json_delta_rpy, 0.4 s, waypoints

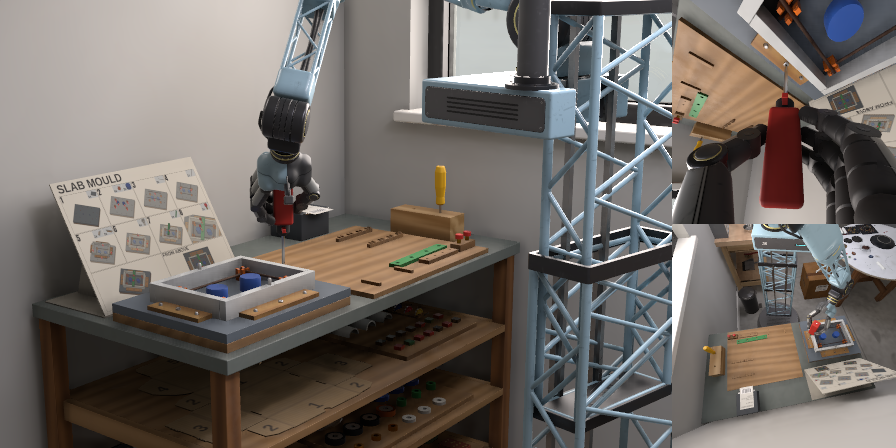R 561 261 1063, 54 -37 -76, 57 82 1, 36, tips 0 -30 175, 30 27 178, 0 29 178, -30 25 178. Base. Camera -1216 1608 1543, 75 -63 -23, -64 -76 -1

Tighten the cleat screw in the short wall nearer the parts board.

{"arm": {"position": {"x": 0.5, "y": -0.8, "z": -4.9}, "rotation": {"roll": 0.0, "pitch": 0.3, "yaw": 0.0}, "grip": 0.14, "thumb": {"thumb_x": 0.0, "thumb_y": 27.7, "thumb_z": -11.3}, "index": {"index_x": 0.0, "index_y": -15.1, "index_z": -4.6}, "middle": {"middle_x": 0.0, "middle_y": -16.8, "middle_z": -4.7}, "ring": {"ring_x": 0.0, "ring_y": -13.6, "ring_z": -4.4}}, "base": {"forward": 0.3, "left": 0.0, "turn_left": 0.0}}
